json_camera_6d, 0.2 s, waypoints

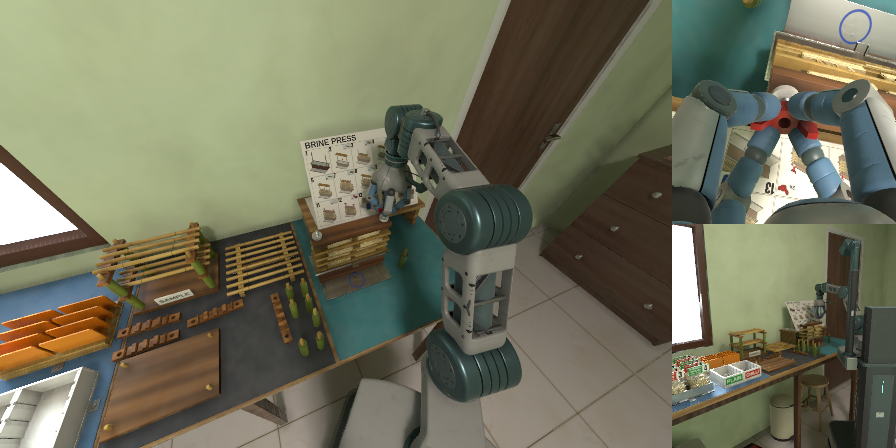R 155 -48 695, 0 71 71, -98 -13 13, 17, tips 0 -17 156, 18 0 156, 0 19 157, -18 0 157. Base. Head 25 45. Camera 704, 0 -71 -71
{"arm": {"position": [0.155, -0.048, 0.695], "rotation": [-0.180, 0.695, -0.696, -0.984, -0.127, 0.127], "gripper": 0.017, "thumb": [0.000, -0.017, 0.156], "index": [0.018, 0.000, 0.156], "middle": [0.000, 0.019, 0.157], "ring": [-0.018, 0.000, 0.157]}, "base": [0.000, 0.000, 0.000], "head": [0.437, 0.784]}

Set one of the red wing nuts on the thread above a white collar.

{"arm": {"position": [0.153, -0.046, 0.697], "rotation": [-0.264, 0.681, -0.683, -0.965, -0.186, 0.187], "gripper": 0.002, "thumb": [0.000, -0.002, 0.148], "index": [-0.003, 0.001, 0.145], "middle": [0.002, -0.010, 0.139], "ring": [0.010, 0.001, 0.140]}, "base": [0.000, 0.000, 0.000], "head": [0.437, 0.784]}
